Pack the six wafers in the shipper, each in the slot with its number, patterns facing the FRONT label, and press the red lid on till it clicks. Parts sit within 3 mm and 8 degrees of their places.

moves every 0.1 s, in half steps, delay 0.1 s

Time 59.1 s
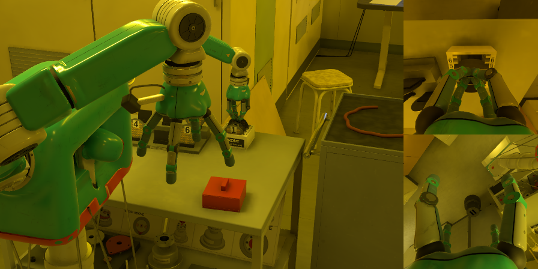C524 R490602460501600500527500596126t500427623i572500623m500572623r428500623e428578437 L528701724499600501591500541002t500507622i507500623m500493623r493500622e468614701

Lt500503500i503500500m500498500r498500500
Lt500503499i503500499m500497499r497500499
L500498500t500502500
Li502500500m500498500r498500500
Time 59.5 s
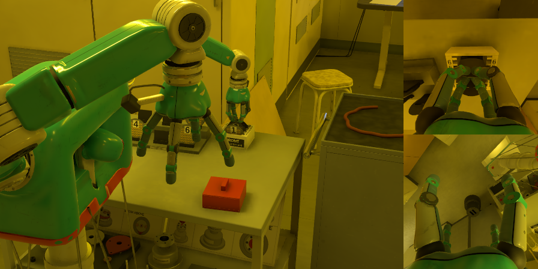C524 R490602460501600500527500596126t500427623i572500623m500572623r428500623e428578437 L528703724499600501591500541008t500511622i510500623m500490623r490500622e468615701

Li503500500m500498500
L500490500
L500478500t500501501r499500501
L489460503t500504501i504500501m500496501r495500501
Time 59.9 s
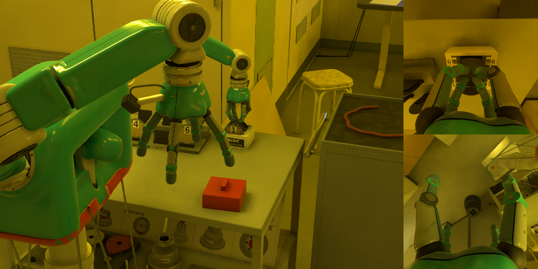C524 R490602460501600500527500596126t500427623i572500623m500572623r428500623e428578437 L528702724499600501591500541010t500512623i512500623m500488622r489500622e468615701

L473444507496500501500i504500500
L450442513489498503500t500503500
L426452520484496504500m500498500
L412462525482494507500
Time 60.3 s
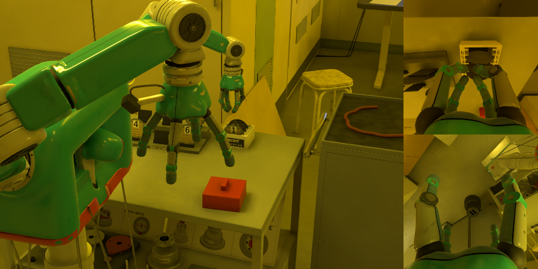C524 R490602460500600500527500596126t500427623i572500623m500572623r428500623e428578437 L520691726498600495591504542018t500516623i516500623m500485623r484500623e462608701

L408468527480494508500
L409474525480494508500
L414480521483494506500e466482500
L431490515487496504500
